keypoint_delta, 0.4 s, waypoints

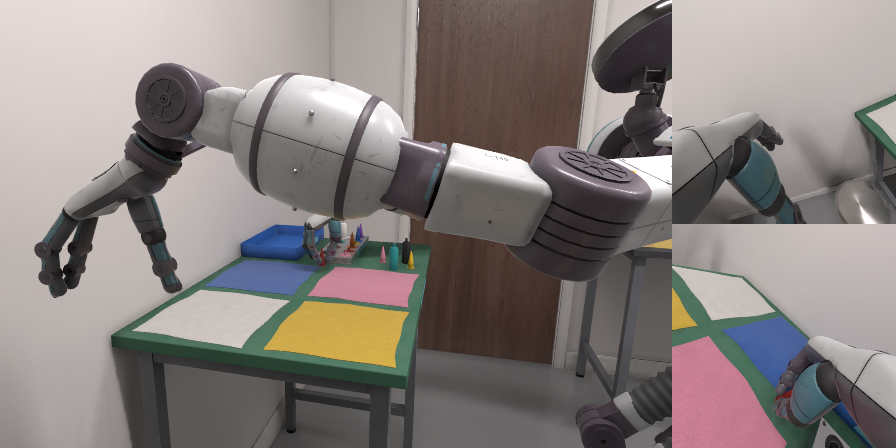R -38 367 1244, 0 100 -1, -100 0 -10, 5, tips 21 44 153, 30 69 154, 6 70 154. L -288 197 559, 0 100 0, 100 0 -5, 119, tips 21 13 152, 30 -130 154, 6 -130 154. Base. Camera 413, 0 21 98, 100 0 0

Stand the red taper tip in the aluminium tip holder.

R504430507495499499505499500t501505499i500497499m500497499 L500500500 B500500500
